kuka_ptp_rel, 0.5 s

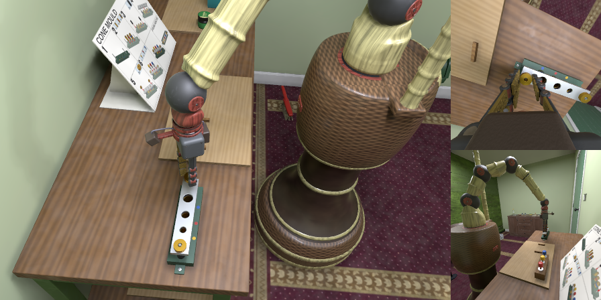R joints -35 31 31 79 0 39 -166, 550 361 104, 0 0 -100, -35 94 0, 28. Torso joints 267. Base. Camera 487 881 835, -3 -64 -77, -100 -1 5

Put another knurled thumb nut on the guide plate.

PTP_REL {A1 0.04, A2 0.93, A3 0.30, A4 -0.47, A5 0.01, A6 -0.74, A7 -0.04}
GRIP(19.2)
